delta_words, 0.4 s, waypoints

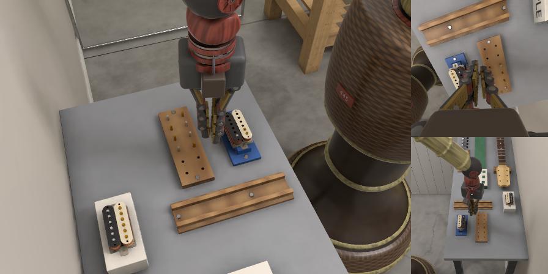R 7 554 433, 0 100 0, -100 0 -5, 3. Camera 644, 0 80 60, 100 0 0

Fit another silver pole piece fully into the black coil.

R right 44 down 12 away 21 tipright 1 close 3
